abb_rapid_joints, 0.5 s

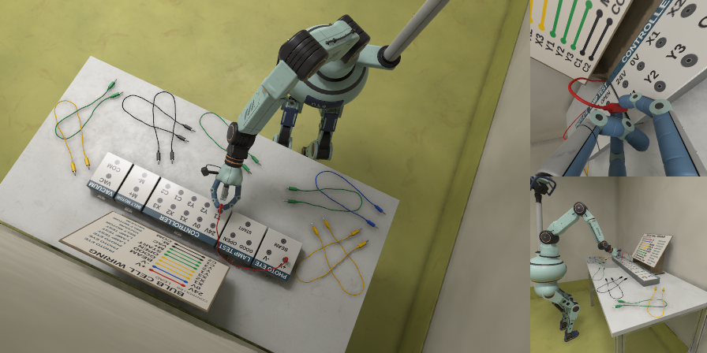R joints 40 40 109 133 39 26, 538 -341 104, 81 -14 -57, -56 10 -82, 18, tips 0 28 100, 11 2 142, -11 3 142. Torso joints 269. Base. Camera 881 -323 1531, -31 8 -95, -9 99 11
MoveAbsJ [39.8,39.9,109.5,133.4,39.4,26.4], vmax, fine, tool0;
g_MoveTo 17.8;
Set_thumb [0.0,27.6,99.5];
Set_index [11.4,2.3,142.5];
Set_middle [-11.2,2.7,141.6];
Set_torso [269.2];
Set_base [0.0,0.0,0.0];

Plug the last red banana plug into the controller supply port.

MoveAbsJ [38.6,42.6,102.8,130.7,35.5,30.8], vmax, fine, tool0;
g_MoveTo 3.0;
Set_index [-1.6,0.5,135.5];
Set_middle [1.6,0.8,134.7];
Set_base [0.0,-0.2,0.0];
